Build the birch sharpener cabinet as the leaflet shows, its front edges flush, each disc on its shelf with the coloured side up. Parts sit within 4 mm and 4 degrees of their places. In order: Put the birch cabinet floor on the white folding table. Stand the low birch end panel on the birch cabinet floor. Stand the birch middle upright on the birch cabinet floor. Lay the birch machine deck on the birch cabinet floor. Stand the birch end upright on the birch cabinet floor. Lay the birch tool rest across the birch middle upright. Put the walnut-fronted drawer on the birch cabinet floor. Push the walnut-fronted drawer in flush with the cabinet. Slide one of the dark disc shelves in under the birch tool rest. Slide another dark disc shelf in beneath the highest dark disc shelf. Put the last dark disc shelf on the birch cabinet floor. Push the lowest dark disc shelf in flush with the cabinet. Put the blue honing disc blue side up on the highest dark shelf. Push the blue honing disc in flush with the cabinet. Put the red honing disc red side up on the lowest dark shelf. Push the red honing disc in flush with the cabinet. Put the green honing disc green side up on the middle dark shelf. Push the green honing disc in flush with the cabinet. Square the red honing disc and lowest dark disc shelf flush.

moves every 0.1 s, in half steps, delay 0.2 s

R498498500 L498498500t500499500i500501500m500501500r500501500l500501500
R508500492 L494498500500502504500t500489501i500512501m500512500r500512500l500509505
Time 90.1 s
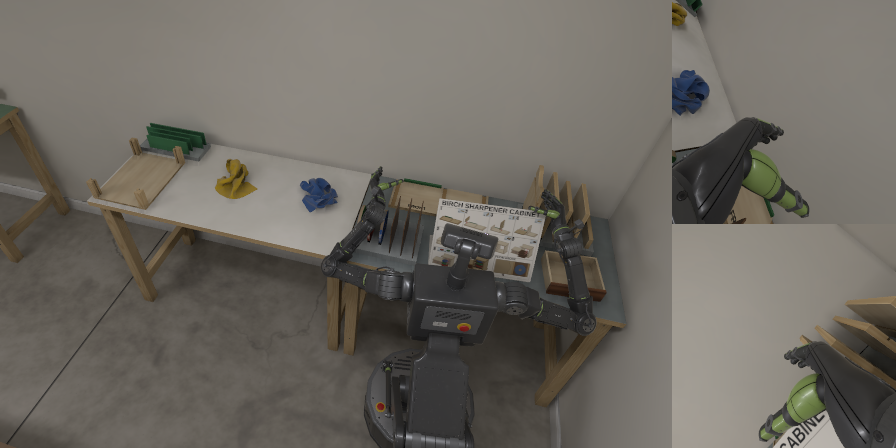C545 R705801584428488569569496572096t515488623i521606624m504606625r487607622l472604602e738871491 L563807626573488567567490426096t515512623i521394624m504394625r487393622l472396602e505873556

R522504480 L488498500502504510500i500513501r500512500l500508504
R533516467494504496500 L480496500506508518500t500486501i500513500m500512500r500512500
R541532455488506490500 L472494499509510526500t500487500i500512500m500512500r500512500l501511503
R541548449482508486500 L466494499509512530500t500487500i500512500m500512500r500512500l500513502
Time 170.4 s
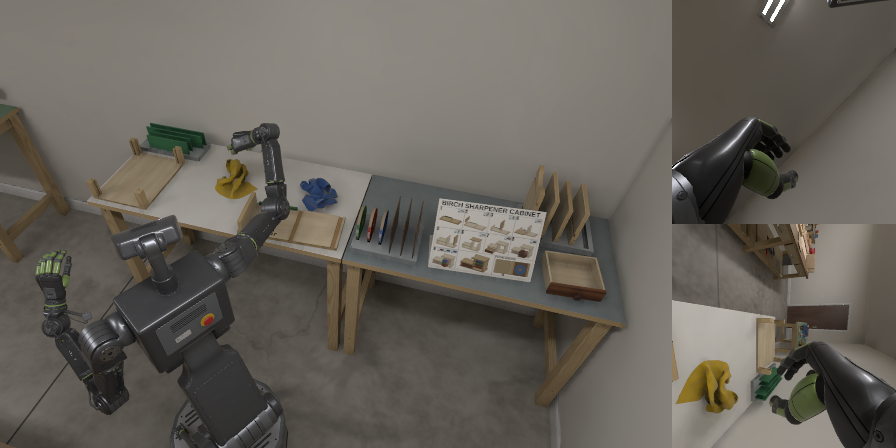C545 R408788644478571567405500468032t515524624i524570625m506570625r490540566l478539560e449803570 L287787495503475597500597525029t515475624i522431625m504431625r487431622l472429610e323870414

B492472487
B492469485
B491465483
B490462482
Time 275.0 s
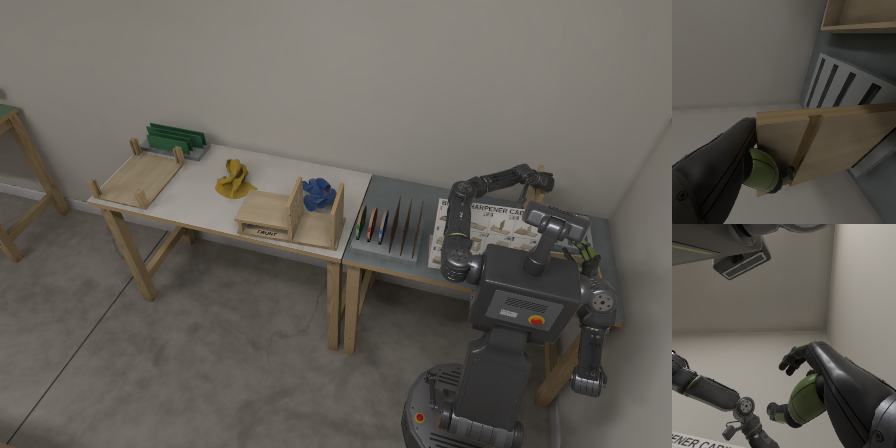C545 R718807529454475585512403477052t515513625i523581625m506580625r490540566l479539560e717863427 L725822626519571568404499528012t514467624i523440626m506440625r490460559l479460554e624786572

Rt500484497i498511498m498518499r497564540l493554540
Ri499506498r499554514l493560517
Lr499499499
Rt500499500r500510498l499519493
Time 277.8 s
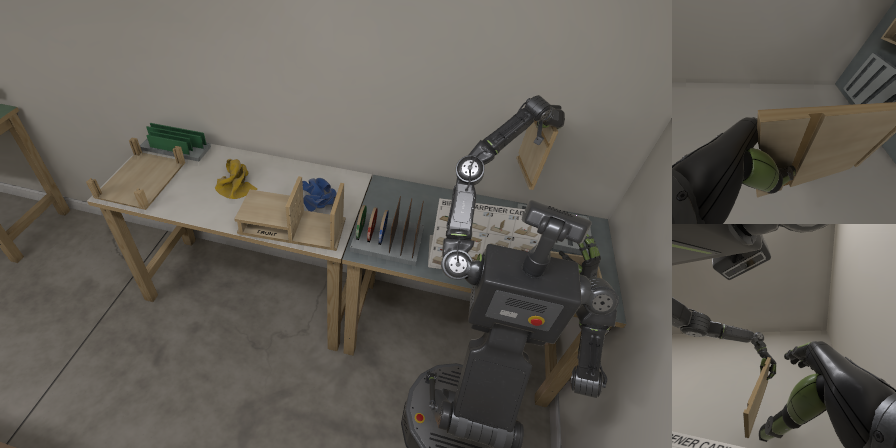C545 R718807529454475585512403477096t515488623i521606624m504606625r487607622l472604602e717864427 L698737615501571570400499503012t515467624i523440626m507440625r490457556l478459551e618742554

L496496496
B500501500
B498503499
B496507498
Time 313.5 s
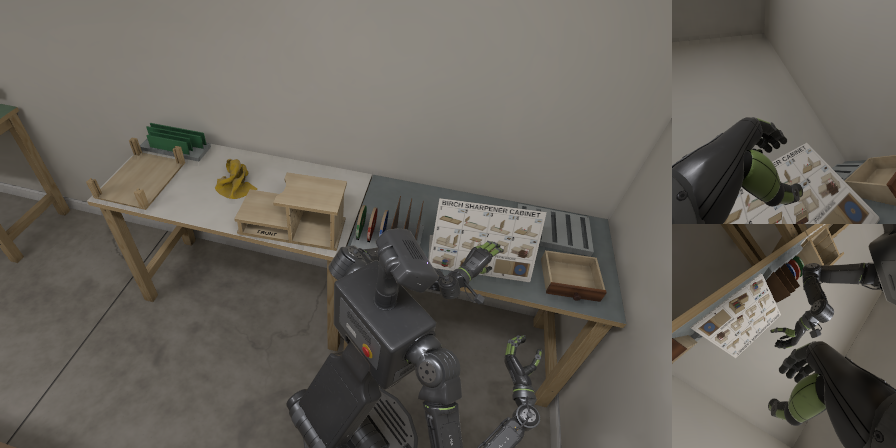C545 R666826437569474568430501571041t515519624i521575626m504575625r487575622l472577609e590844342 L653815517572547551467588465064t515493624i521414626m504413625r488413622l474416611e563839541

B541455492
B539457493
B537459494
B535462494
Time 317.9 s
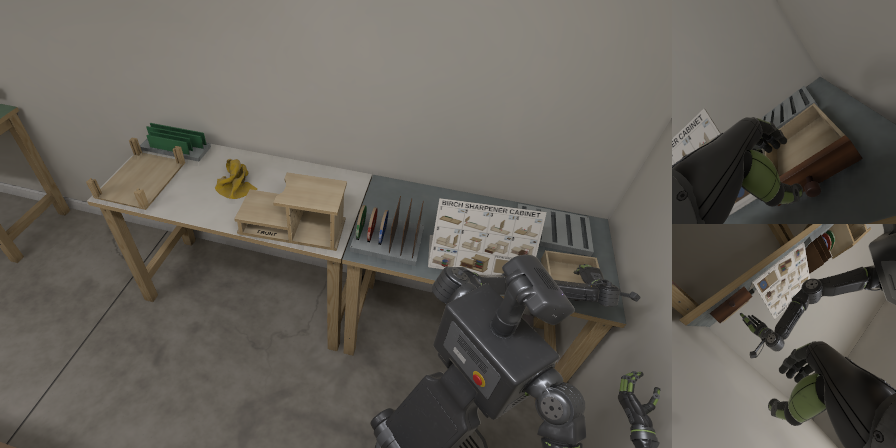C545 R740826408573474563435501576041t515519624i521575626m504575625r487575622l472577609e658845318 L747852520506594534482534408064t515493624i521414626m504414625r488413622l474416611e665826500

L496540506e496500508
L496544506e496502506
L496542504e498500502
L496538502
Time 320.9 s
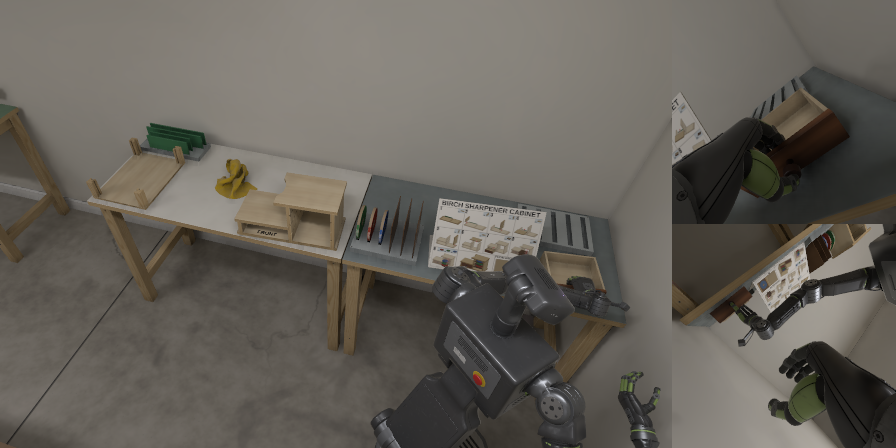C545 R741826408573474563435501576041t515519624i521575626m504575625r487575622l472577609e658844318 L747869521506594533482533408039t516480624i521426625m503426625r487425621l472423609e664825502

L498438500t501464487l501503500e506470512
L490432498502504500500e498476522
L478428500502508500500e487480540
L464422503502516500500e471482561
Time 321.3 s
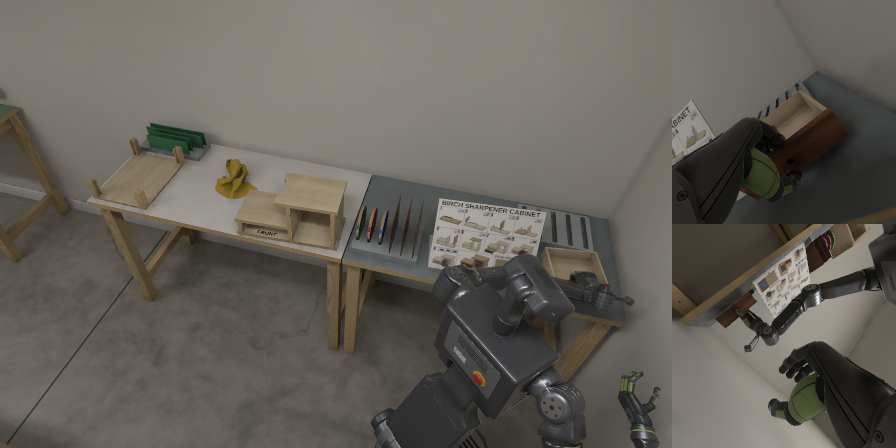C545 R741826408573474563435501576041t515519624i521575626m504575625r487575622l472577609e658844318 L747859521506594533482533408039t517480624i521426626m503427625r487426621l473424609e665821505

L446414503502526500500t499464488e456484577
L434412501502532500500e446482581
L430412499502532498500e445476575
L430412495502534498500
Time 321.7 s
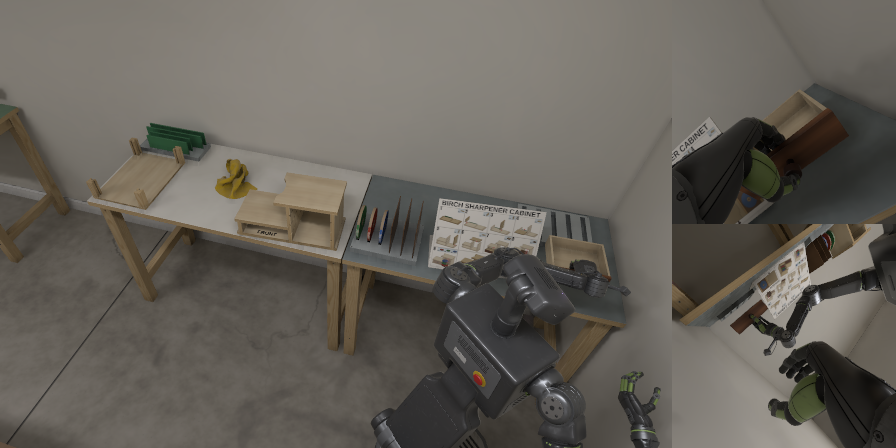C545 R741826408573474563435501576041t515519624i521575626m504575625r487575622l472577609e658844318 L738842521511594531468533411039t517480624i521426626m503427625r487426621l473424609e659817518

L430414493502536500500
L432416493502536500500
L432420491502536500500
L432428487502536500500
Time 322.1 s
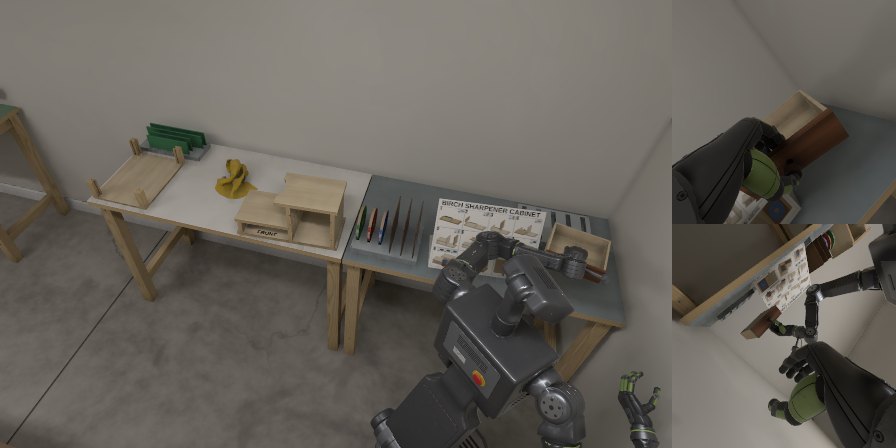C545 R740826408573474563435501576041t515519624i521575626m504575625r487575622l472577609e658845318 L724824520519594527446533423039t517480624i521426626m503427625r487426621l473424609e646812533

L434432485502536498500t498464487i500521494e447472537
L438438481502536498500e445474535
L440448477502536498500
L443456471502536498500
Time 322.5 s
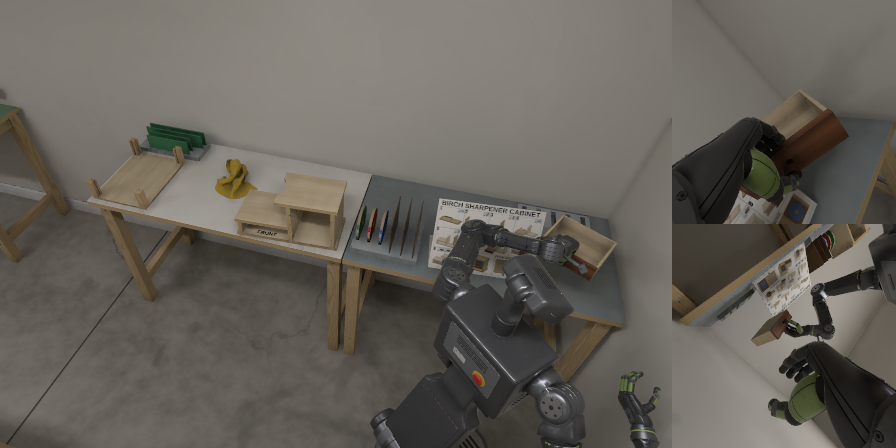C545 R740826408573474563435501576041t515519624i521575626m504575625r487575622l472577609e658845318 L710810517525594521427533440039t516480624i521426626m503427625r487426621l473424609e634806542

L445466467502536500500
L449474465500536500500
L453482461500536498500
L461490463500530498500
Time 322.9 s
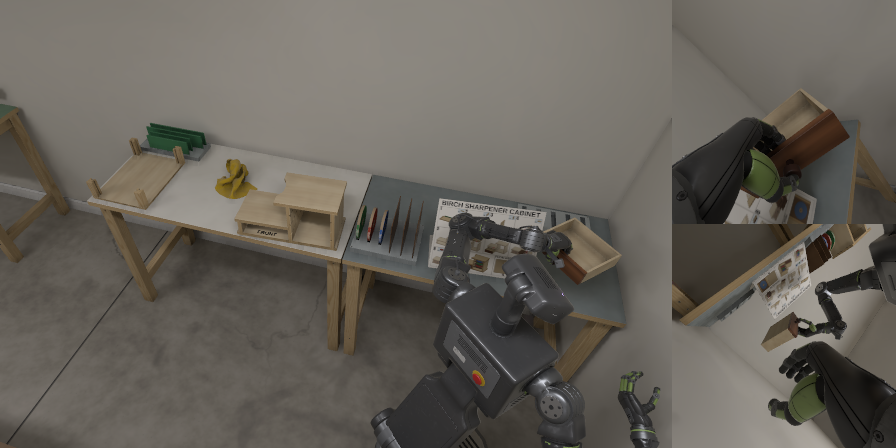C545 R740826408573474563435501576041t515519624i521575626m504575625r487575622l472577609e658844318 L698802510530594514413533462039t515480624i521427626m503427625r487426621l473424609e624803547

L471494473500522498500
L482496482500512498500
hold
L496496498500502496500
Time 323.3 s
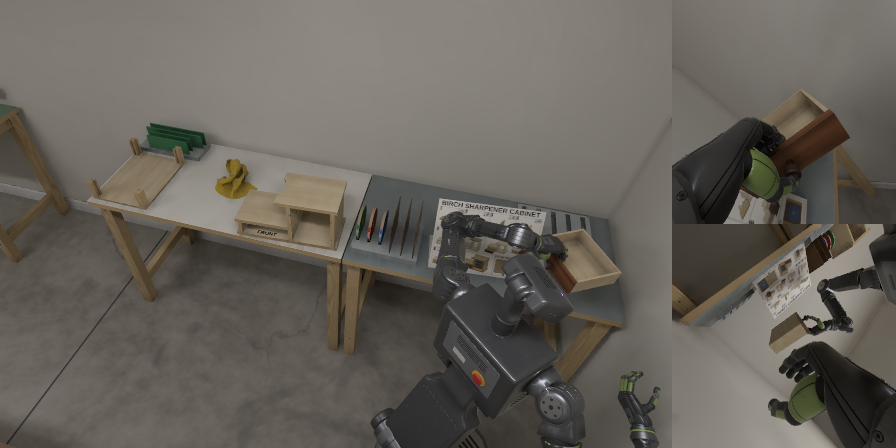C545 R740826408573474563435501576041t515519624i521575626m504575625r487575622l472577609e658844318 L691800503532595507408532480039t515480624i521427626m503427625r487426621l473424609e618804549

hold
hold
B498502503
B492509513
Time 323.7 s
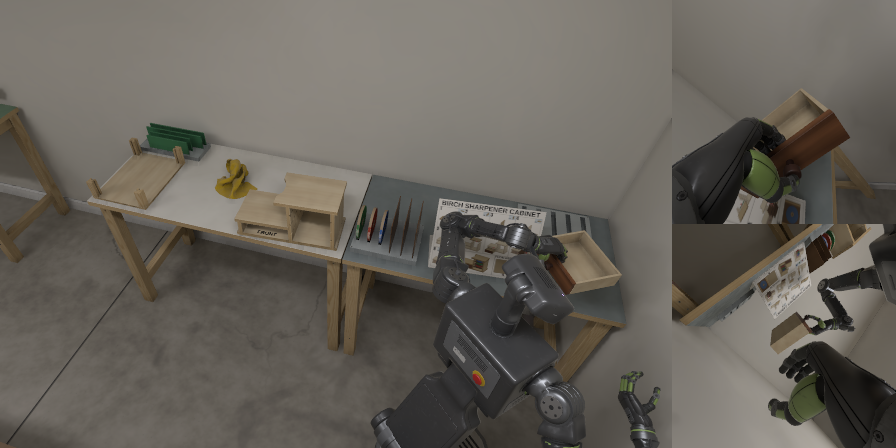C545 R740826408573474563435501576041t515519624i521575626m504575625r487575622l472577609e658844318 L691801503532594507407533482039t515480624i521427626m503427625r487426621l473424609e617804549

B483519526
B474528539
B467536550
B462541558
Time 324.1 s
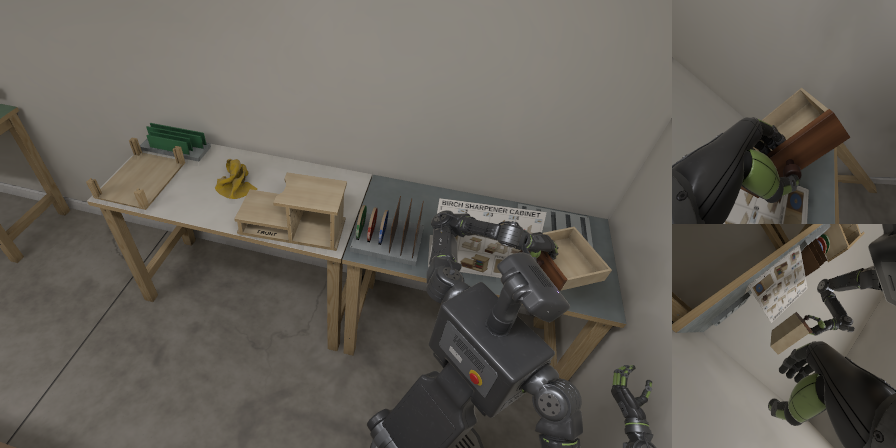C545 R735827416570474567431500572041t515519624i521575626m504575625r487575622l472577609e657844321 L681801508531595509408532477039t515480624i521427626m503427625r487426621l473423609e606804551

B458544562
B457544563
B459543562
B462539557
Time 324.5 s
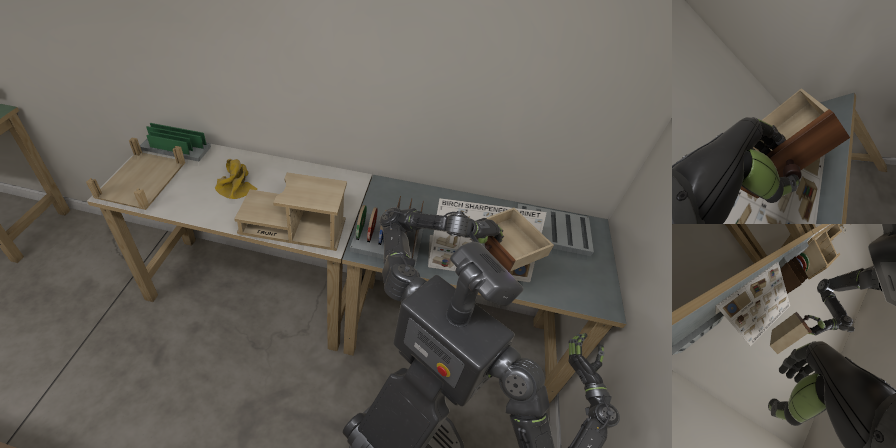C545 R708826445557474578419501559041t515519624i521575626m504575625r487575622l472577609e650844336 L638801525530594514414533460039t515480624i521427626m503427625r487426621l473423609e561804554

B468533548
B476526537
B484518525
L512496500502500498500 B493508512
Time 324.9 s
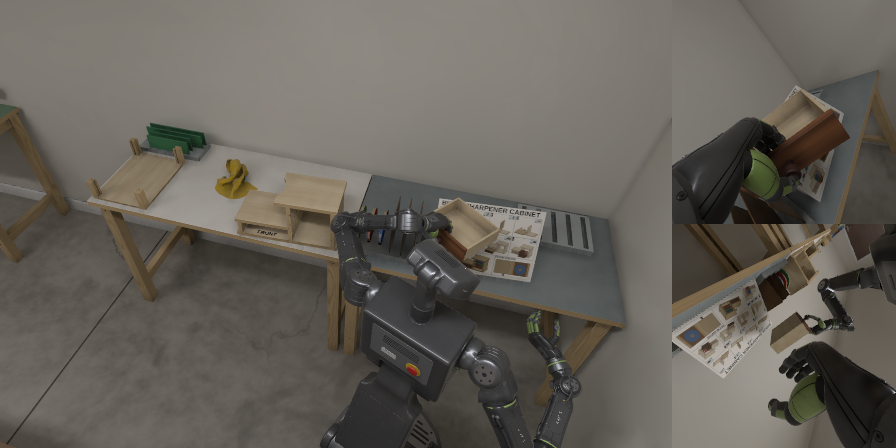C545 R680826465543474586411501545041t515519624i521575626m504575625r487575622l472577609e641844349 L598800533528594518422533447039t515480624i521427626m503427625r487426621l473423609e516804548

B497506508
B496514516
B492528530
L478496504 B487540543
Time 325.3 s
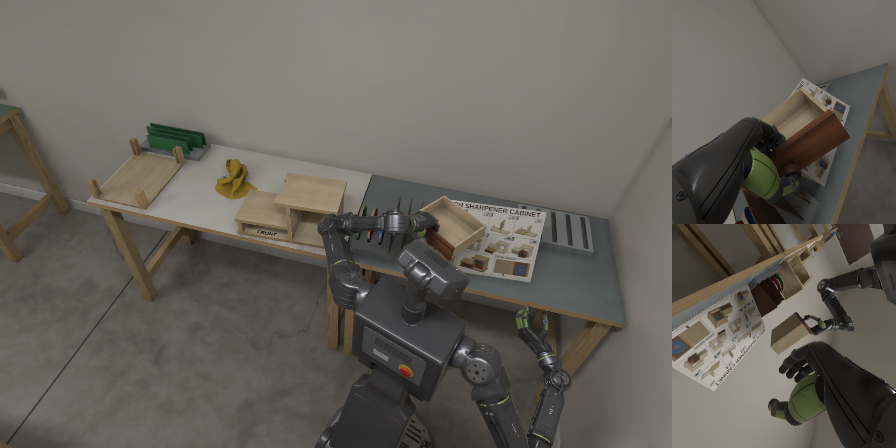C545 R675827469539474588409500541041t515519624i521575626m504575625r487575622l472577609e638844353 L590800534526594520424533444039t515480624i521427626m503427625r487426621l473423609e503804545

B483549553
B480555561
B479557564
B479556564
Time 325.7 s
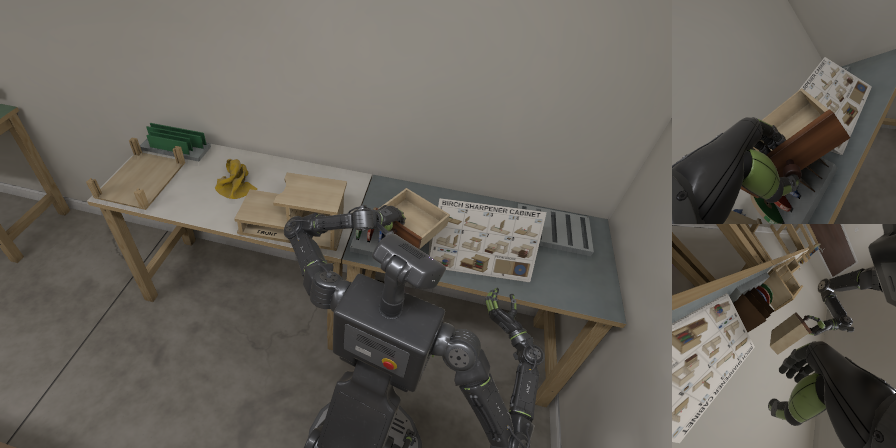C545 R642826494524474594403501525041t515519624i521575626m504575625r487575622l472577609e627844373 L548801544523594524435533432039t515480624i521427626m503427625r487425621l473423609e460804539

B481553560
B483548554
B486540545
B490529533
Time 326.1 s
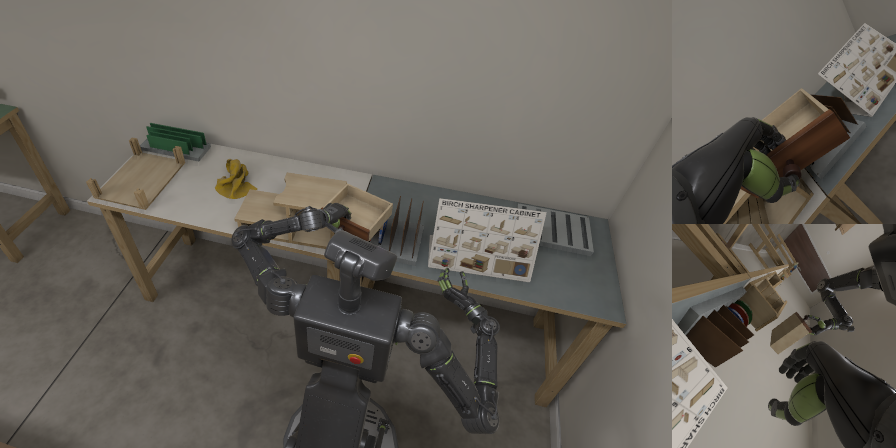C545 R609826513508474596400501509041t515519624i521575626m504575625r487575622l472577609e615844389 L508801546519594527447533422039t515480624i521427626m503427625r487426621l473423609e427804530

B494518520
B498508509
B501508509
B503518520
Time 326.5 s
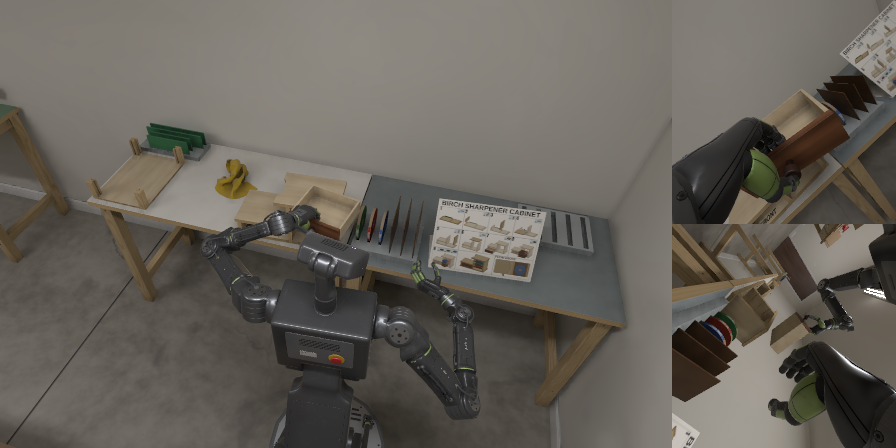C545 R589826520500474597400501500041t515519624i521575626m504575625r487575622l472577609e605844399 L485801544517594529454534418039t515480624i521427626m503427625r487426621l473423609e403804519

B504531534
B505542545
B505551554
B505557559
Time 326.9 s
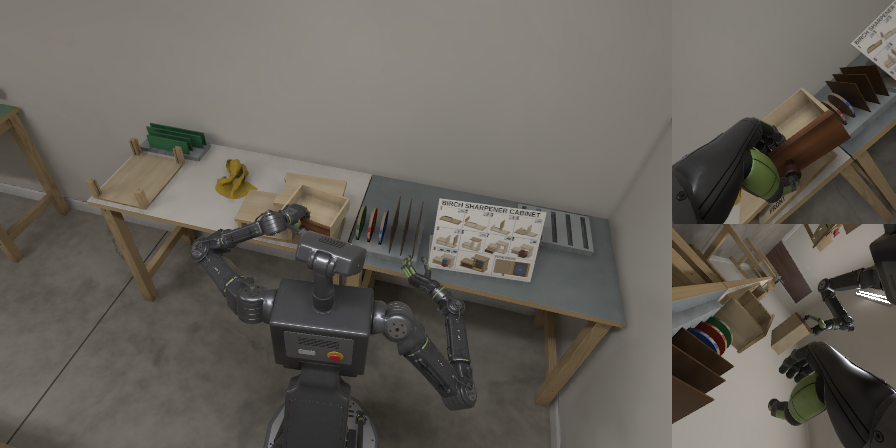C545 R576827530493474596400500492041t515519624i521575626m504575625r487575622l472577609e600844408 L471800546513594530460533415039t515480624i521427625m503427625r487425621l473423609e390804515

B505559562
B505557562
Li499520494m501510497r502505499l500503500 B504554559
B504548552
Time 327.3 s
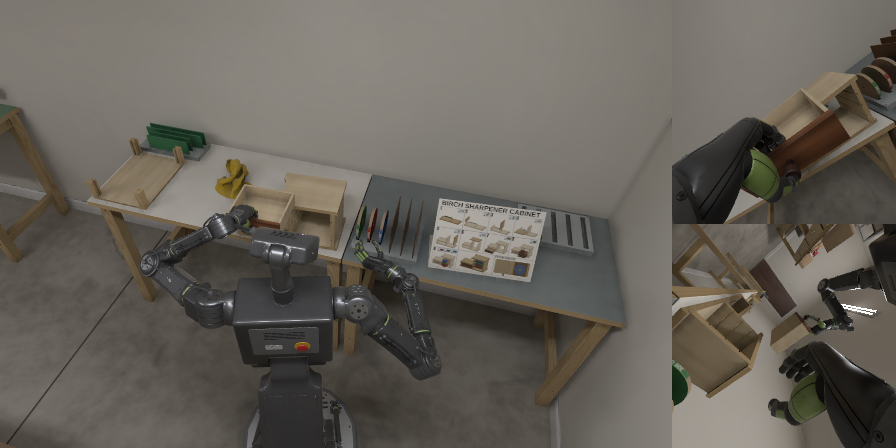C545 R531826548475474593403501474041t515519624i521575626m504575625r487575622l472577609e580844432 L424801545508594532477533409039t515480624i521427626m503427625r487425621l473423609e354804500

B504541544
B503530533
B502518520
hold
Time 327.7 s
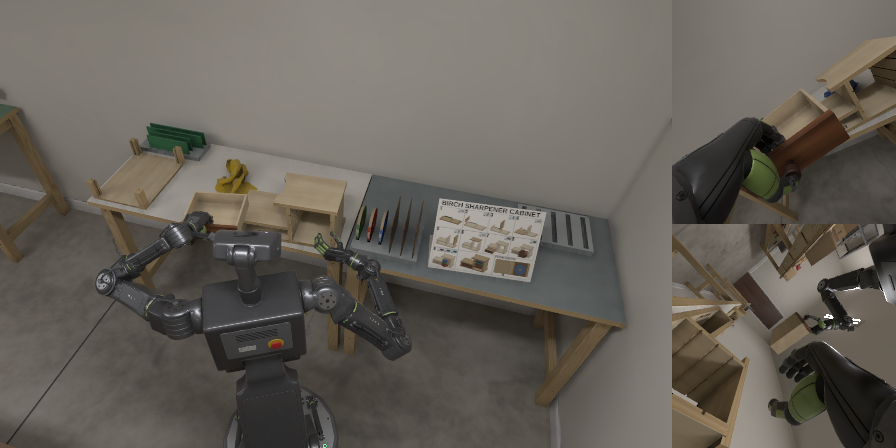C545 R493826556461474589408501460041t515519624i521575626m504575625r487575622l472577609e558844450 L388801536504594533491533406039t515480624i520427625m504427625r489426621l472423609e325804481

hold
hold
hold
hold
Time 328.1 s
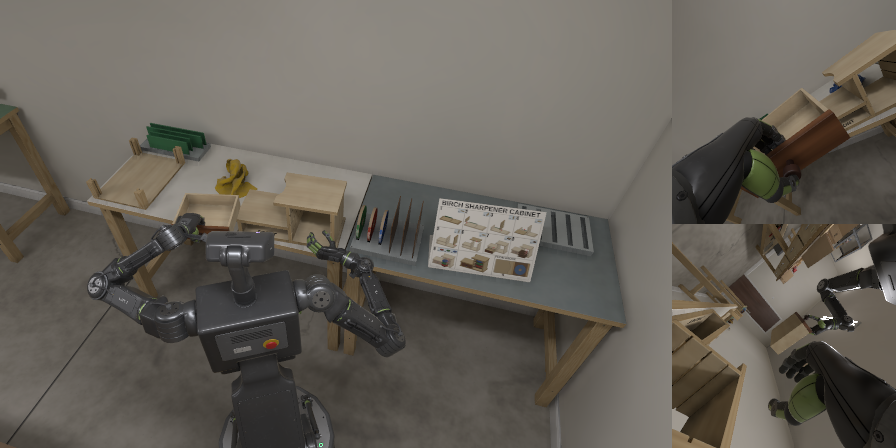C545 R491827557460474588409501458041t515519624i521575626m504575625r487575622l472577609e553844453 L386800535502594533493533406039t515480624i520427625m504427625r489425621l472423609e320804477

Lr500504499
hold
hold
hold
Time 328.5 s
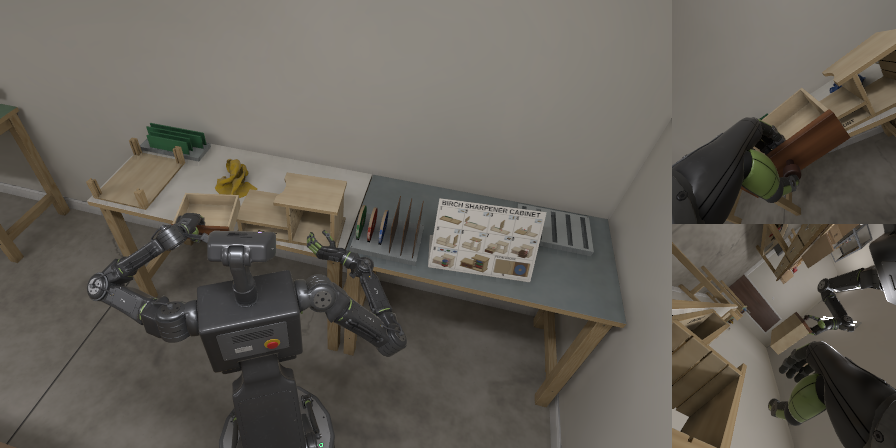C545 R489826557459474588409501458041t515519624i521575626m504575625r487575622l472577609e553844453 L384801535503594533493533406039t515480624i520427625m504427625r489425621l472423609e319804476

L512512498
L522532500
L532554503
L542568505
